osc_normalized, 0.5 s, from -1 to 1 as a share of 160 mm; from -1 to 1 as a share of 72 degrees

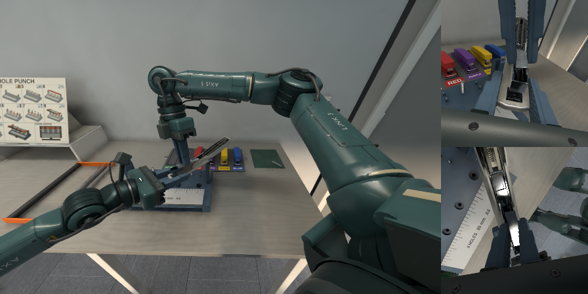R 447 -116 1079, -27 0 -96, -93 -26 26, 12. L 441 -97 1041, 25 -95 -20, -97 -26 0, 34. Base. Camera 107 -44 1344, 72 -41 -55, -49 -87 0

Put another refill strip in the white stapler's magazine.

[0.000, -0.001, -0.011, 0.044, -0.170, -0.018, 0.86, 0.000, 0.000, 0.000, 0.000, 0.000, 0.000, 0.64, 0.000, 0.000, 0.000]
